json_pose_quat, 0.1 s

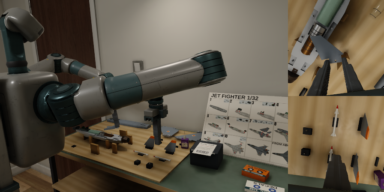R 493 -277 889, 0 0 -100, 100 -1 0, 0. L 571 40 904, 9 -11 -99, 75 66 0, 29. Base. Camera -350 -816 1315, 80 57 -20, 57 -82 -6
{"right": {"position": [0.493, -0.277, 0.889], "rotation": [0.000, 0.710, 0.704, 0.000], "gripper": 0.000}, "left": {"position": [0.571, 0.040, 0.904], "rotation": [0.065, 0.413, 0.908, -0.029], "gripper": 0.029}, "base": [0.000, 0.000, 0.000]}

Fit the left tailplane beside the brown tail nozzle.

{"left": {"position": [0.533, 0.009, 0.912], "rotation": [0.068, 0.247, 0.967, -0.015], "gripper": 0.026}, "base": [0.000, 0.000, 0.001]}
